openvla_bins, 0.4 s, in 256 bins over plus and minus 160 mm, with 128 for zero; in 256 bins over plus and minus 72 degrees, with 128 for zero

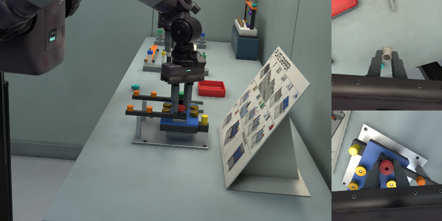R 40 -11 1361, -6 95 31, -86 11 -49, 26. L 14 -220 1748, -7 95 31, -48 25 -84, 17. Base. Camera 525, 6 -95 -32

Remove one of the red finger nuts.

128 126 128 128 122 126 0 128 128 128 128 128 128 0 128 128 128
